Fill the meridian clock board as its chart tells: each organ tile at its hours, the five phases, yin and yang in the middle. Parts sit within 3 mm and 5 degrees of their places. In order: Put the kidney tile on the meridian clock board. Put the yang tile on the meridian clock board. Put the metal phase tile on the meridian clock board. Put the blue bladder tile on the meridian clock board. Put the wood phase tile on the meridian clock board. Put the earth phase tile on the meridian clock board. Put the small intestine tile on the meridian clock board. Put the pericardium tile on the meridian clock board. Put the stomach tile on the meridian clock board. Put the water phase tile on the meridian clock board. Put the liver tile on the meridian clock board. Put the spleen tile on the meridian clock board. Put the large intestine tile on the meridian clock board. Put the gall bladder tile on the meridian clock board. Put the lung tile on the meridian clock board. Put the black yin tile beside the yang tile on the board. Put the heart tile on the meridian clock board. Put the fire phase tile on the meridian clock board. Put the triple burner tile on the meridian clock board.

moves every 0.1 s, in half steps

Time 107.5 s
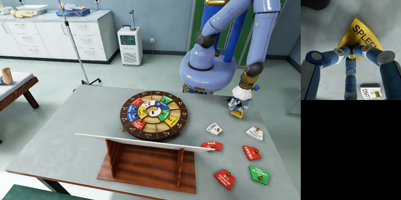C540 R610644408500600500481500402007t500490646i511506646m490506646e602505435

R439458489500512500500
R415472483500516500500
R398486478502520500500
R386496479502524502500
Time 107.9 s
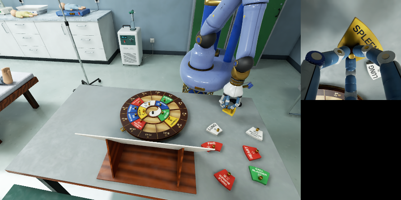C540 R593637404500600500469500405007t500490646i511506646m490506646e591501437

R382500477500524502500
R384500477498524502500
R384500477500524502500
R384500479500524502500
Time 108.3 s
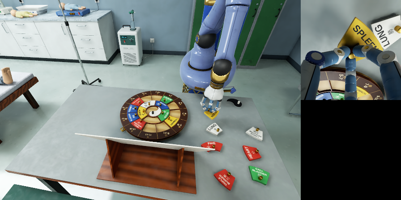C540 R568637399500600501453500412007t500490646i511506646m490506646e578502433

R382500477500524502500
R384500477498524500500
R384500477498524500500
R382500477500526502500
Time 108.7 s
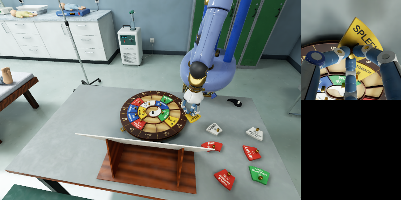C540 R542637394500600500438500422007t500490646i511506646m490506646e565505428

R384500479500524502500
R386500479500524502500
R390500480498522502500e459532477
R405502481498520502500e463532478
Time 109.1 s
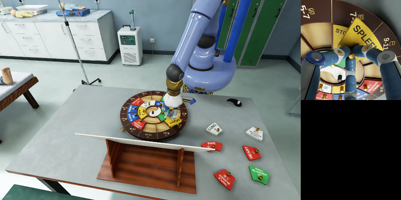C540 R517637390500600501425501434007t500490646i511506646m490506646e554511423

R430508487498514502500
R456516492498510502500
R479524496
R494526499
